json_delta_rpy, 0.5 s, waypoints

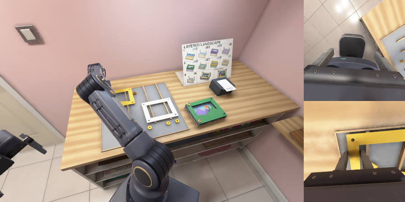R 570 -512 27, -1 0 -100, -75 -66 0, 34. L 377 -12 291, 0 0 -100, 0 -100 0, 110. Base. Head -64 48. Camera 7 -73 691, 29 -61 -74, -90 -43 0

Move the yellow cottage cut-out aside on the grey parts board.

{"right": {"position": {"x": 0.1, "y": -0.2, "z": 0.3}, "rotation": {"roll": 0.0, "pitch": -0.1, "yaw": 0.0}, "grip": 0.00}, "left": {"position": {"x": 0.0, "y": -0.3, "z": 0.1}}, "base": {"forward": 0.1, "left": 0.0, "turn_left": 0.0}, "head": {"pan": 0.1, "tilt": 0.0}}
